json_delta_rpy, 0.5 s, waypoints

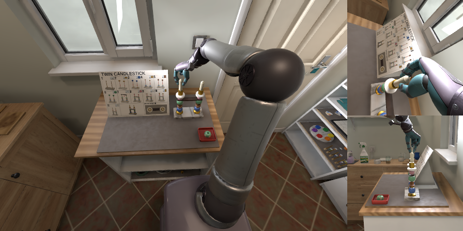R 609 65 289, 0 1 -100, 60 80 1, 13, tips 15 32 124, 24 60 125, 7 60 125, -10 42 56, -22 42 51. Base. Head -4 52. Camera 18 148 753, 62 -4 -78, -7 -100 0

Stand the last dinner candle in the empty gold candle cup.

{"arm": {"position": {"x": 0.3, "y": -0.3, "z": -18.4}, "grip": 0.00, "thumb": {"thumb_x": 0.6, "thumb_y": 9.1, "thumb_z": -2.3}, "index": {"index_x": -1.3, "index_y": -5.9, "index_z": -2.0}, "middle": {"middle_x": -0.5, "middle_y": -4.3, "middle_z": -2.4}, "ring": {"ring_x": -0.2, "ring_y": 0.2, "ring_z": -0.1}, "little": {"little_x": 0.6, "little_y": -0.4, "little_z": 0.1}}, "base": {"forward": -0.1, "left": 0.1, "turn_left": 0.0}}
